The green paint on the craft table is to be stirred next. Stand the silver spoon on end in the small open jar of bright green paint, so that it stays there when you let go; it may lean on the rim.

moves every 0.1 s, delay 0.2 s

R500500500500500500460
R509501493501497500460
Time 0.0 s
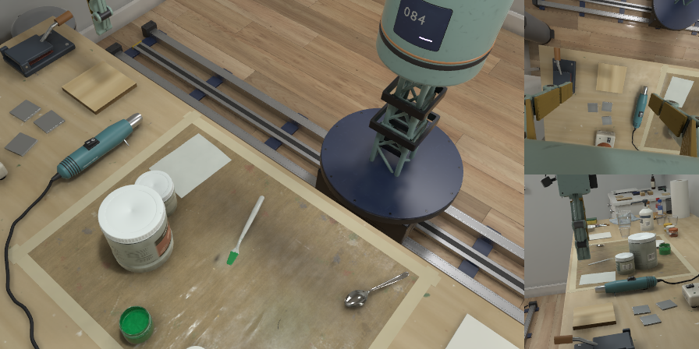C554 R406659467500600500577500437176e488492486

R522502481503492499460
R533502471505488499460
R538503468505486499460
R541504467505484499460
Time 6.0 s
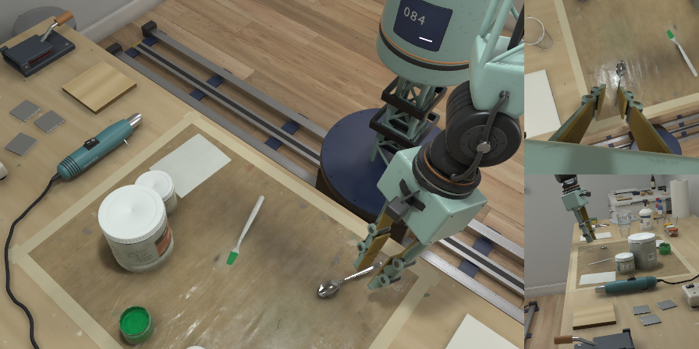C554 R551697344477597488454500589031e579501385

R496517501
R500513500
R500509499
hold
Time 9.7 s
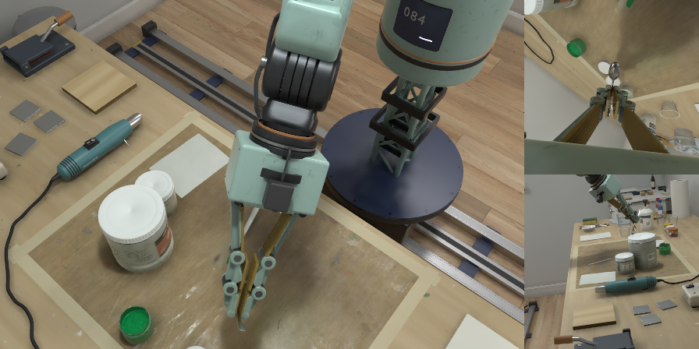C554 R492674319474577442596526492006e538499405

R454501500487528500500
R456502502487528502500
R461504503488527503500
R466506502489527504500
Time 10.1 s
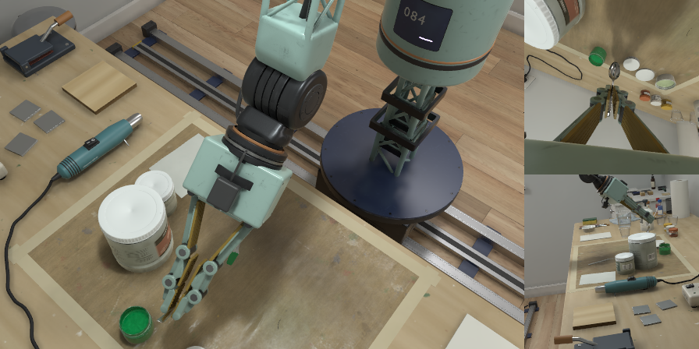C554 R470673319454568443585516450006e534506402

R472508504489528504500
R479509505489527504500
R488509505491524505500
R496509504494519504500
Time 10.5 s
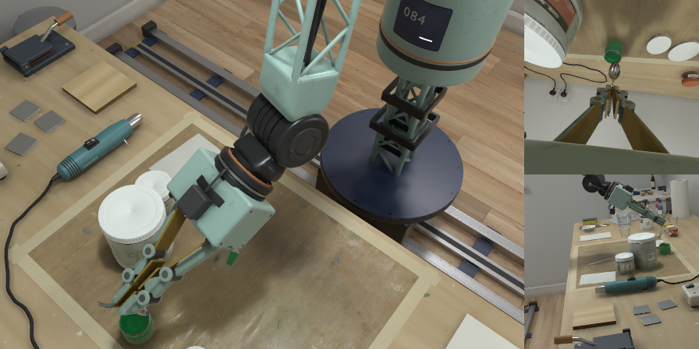C554 R454675320432557454558505419006e534516394

R501506502497510503500
hold
R501500499500501502500
hold
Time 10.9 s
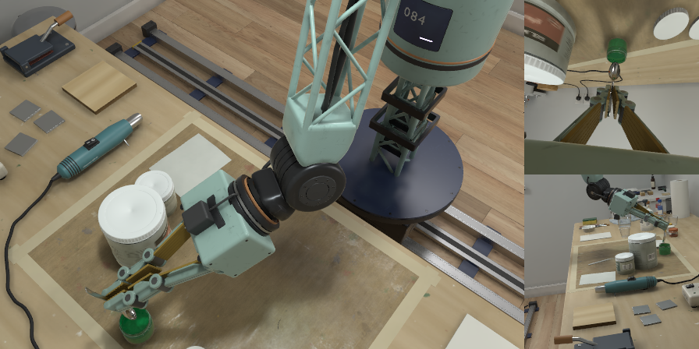C554 R451678322420551468535497407006e539525386

R501501499
hold
hold
hold
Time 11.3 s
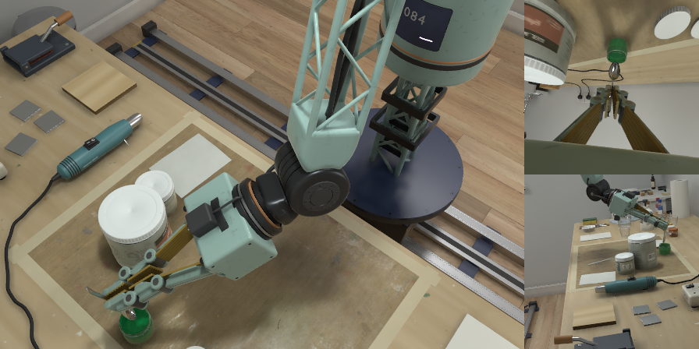C554 R451678322419549469535498406006e540526385

hold
R502504500499500504500
R504508500498500509500
R505516499496500513500
R504520500495500515500
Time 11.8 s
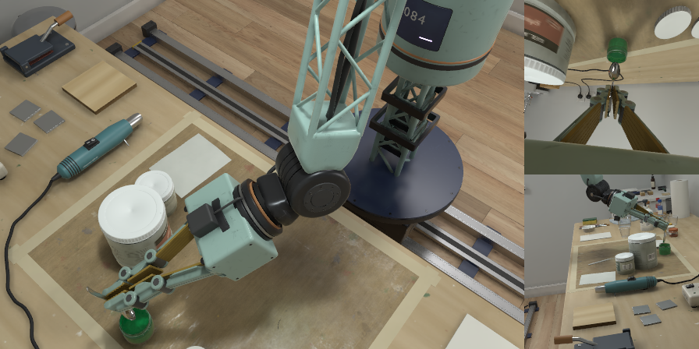C554 R451679322418548469535498406006e540528384

R503520500495500515500
R501516500496500513500
R499512500497500509500
R497510499499500505500
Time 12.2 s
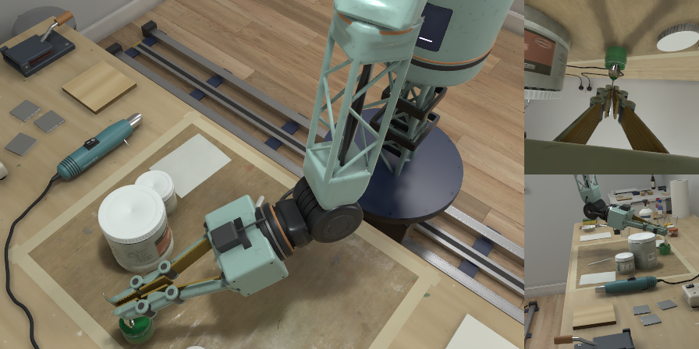C554 R453686322412532466535499406006e541546376

R497507499
R498505499
R499505500
R500504500
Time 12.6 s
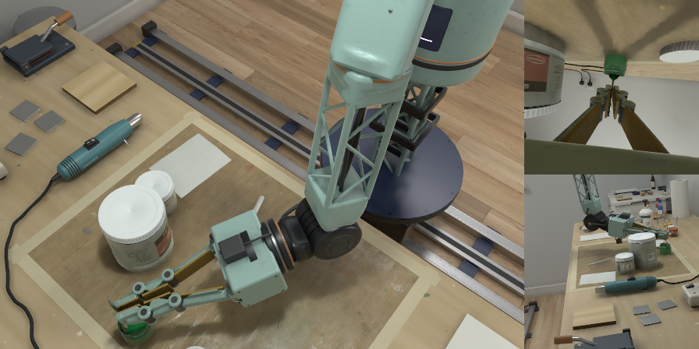C554 R452690322409521466535500406006e540557373

R500502500
hold
hold
hold
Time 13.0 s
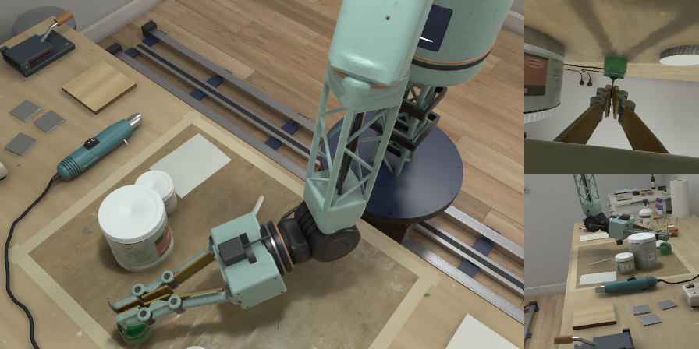C554 R452692322408521466535500406006e540559373

R500502500500500499524
hold
hold
hold
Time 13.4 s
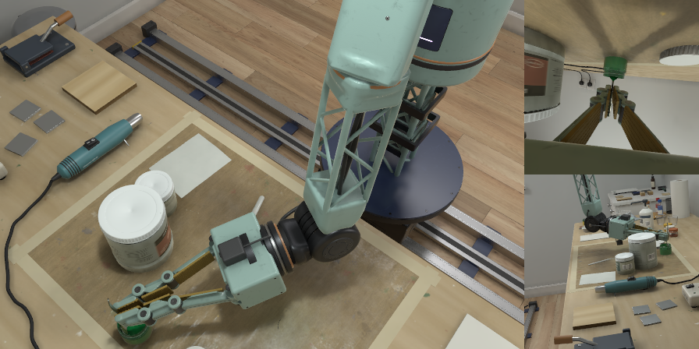C554 R452692321408521466535500406006e540559373

hold
hold
R502499501500500500540
R510496504500500500540
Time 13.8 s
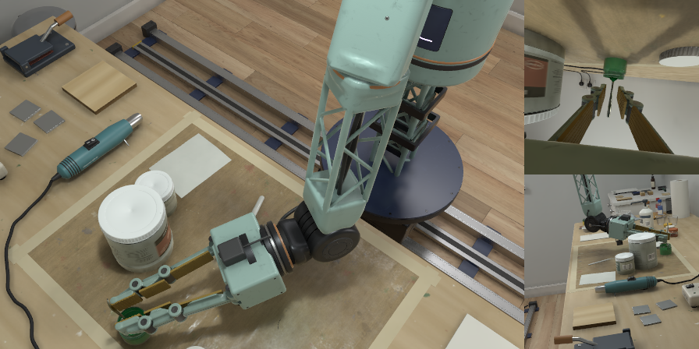C554 R452692322409521466535500406030e540559373

R518490507500500500540
R524482509500500500540
R526475510500500500540
R526468509500501501540
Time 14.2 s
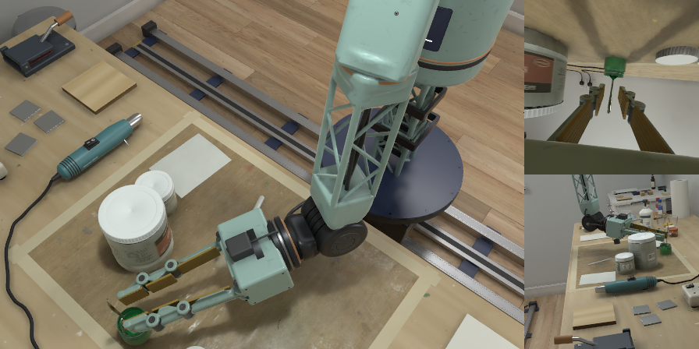C554 R456690323409521465536500407043e542556372

R522466508500501501529
R516469506
R511474504
R506486502
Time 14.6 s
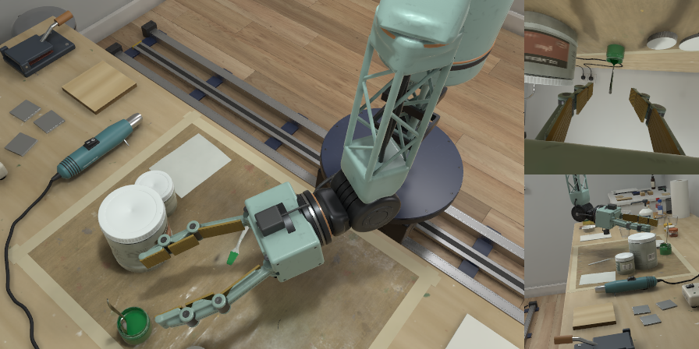C554 R467677327409521464536500407100e550542373

hold
hold
hold
R500500500500501500500
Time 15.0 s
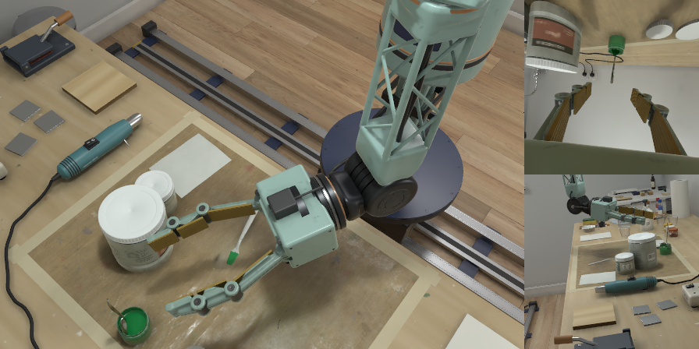C554 R470670329409522465536500407100e554535374

hold
hold
hold
hold
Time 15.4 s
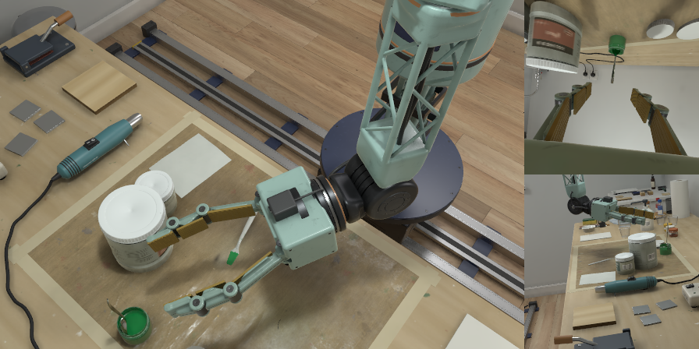C554 R470671328409521466535500406100e554536374

hold
hold
hold
hold
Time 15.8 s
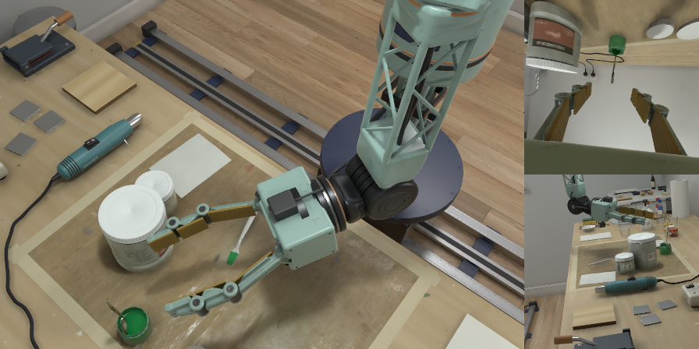C554 R470671328408521466535500406100e554536374

hold
hold
hold
hold
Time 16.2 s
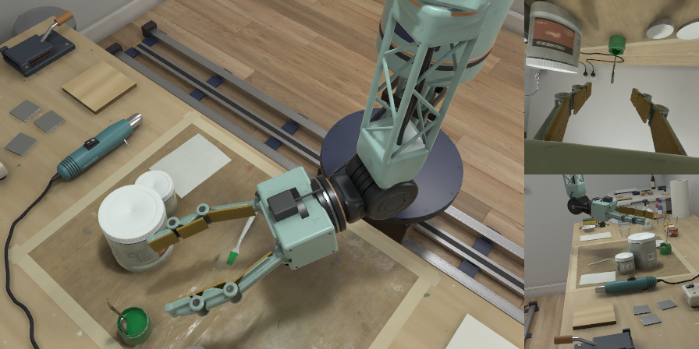C554 R470671328408521466535500406100e554536374

hold
hold
hold
hold
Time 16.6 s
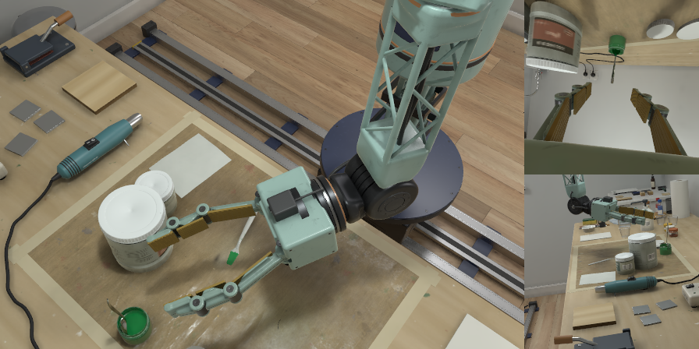C554 R470671328408521466535500406100e554536374

done
